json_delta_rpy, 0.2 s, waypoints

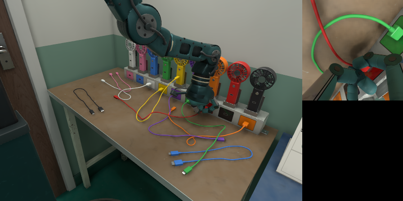R 488 -146 19, 39 -2 -92, 92 0 39, 15, tips 0 29 105, 8 5 134, -8 5 134. Base. Camera -111 -419 439, 64 58 -50, 68 -73 1

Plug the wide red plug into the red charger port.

{"arm": {"position": {"x": 16.1, "y": -0.1, "z": 1.0}, "rotation": {"roll": -0.5, "pitch": -0.7, "yaw": 0.0}, "grip": 0.00, "thumb": {"thumb_x": 0.0, "thumb_y": 0.0, "thumb_z": -1.0}, "index": {"index_x": -8.0, "index_y": -4.0, "index_z": -5.8}, "middle": {"middle_x": 8.0, "middle_y": -5.0, "middle_z": -5.8}}, "base": {"forward": -0.1, "left": 0.0, "turn_left": 0.0}}
